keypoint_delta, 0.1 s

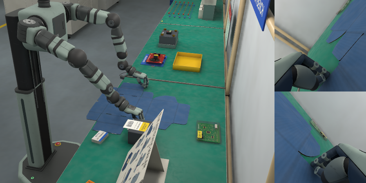R 37 928 1386, 33 93 -12, 88 -36 -32, 0, tips 12 38 99, 22 41 105, 3 40 105, -10 41 103. L 67 928 1805, 35 93 -9, -90 36 25, 0, tips 11 -40 101, 20 -37 104, 2 -43 106, -10 -40 103. Base. Camera 940, 1 47 88, 100 -2 0

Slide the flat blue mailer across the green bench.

R472503512494501504502498502t497499501i499497499m500499500r500498500 L464501513494503503503500501t502499500i498502499m501505498r500502500 B500500500
